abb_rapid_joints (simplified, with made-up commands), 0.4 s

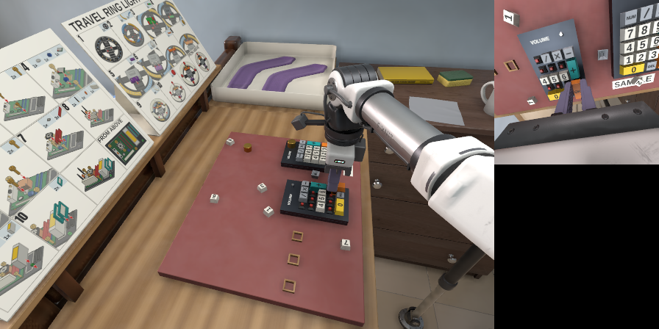R joints -71 108 78 133 68 87 -65, 576 4 935, -1 1 -100, 2 -100 -1, 15. Torso joints 568. Camera 606 467 1387, 25 -70 -67, -96 -29 -6
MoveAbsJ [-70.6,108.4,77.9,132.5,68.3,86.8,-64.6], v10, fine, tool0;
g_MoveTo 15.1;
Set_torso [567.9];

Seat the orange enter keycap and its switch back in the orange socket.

MoveAbsJ [-70.5,108.1,79.0,132.9,69.4,86.1,-64.8], v20, fine, tool0;
g_MoveTo 0.0;
